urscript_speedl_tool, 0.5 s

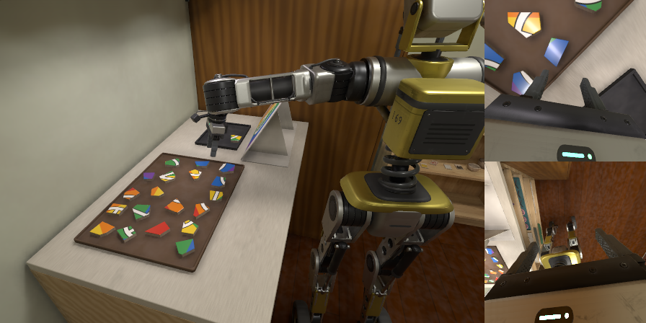R 593 183 957, 0 100 0, 100 0 -6, 110. L -122 523 896, -20 98 -6, -28 0 96, 62. Base. Camera 1441, 0 54 84, 100 0 0

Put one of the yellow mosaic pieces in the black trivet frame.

speedl(in_tool([0.000, 0.000, 0.000, 0.00, 0.00, 0.00]), a=5) # right
rq_move(0) # right
speedl(in_tool([0.118, -0.115, 0.024, 0.39, 0.14, -1.48]), a=5) # left
rq_move(114) # left
set_base([0.000, 0.000, 0.000])
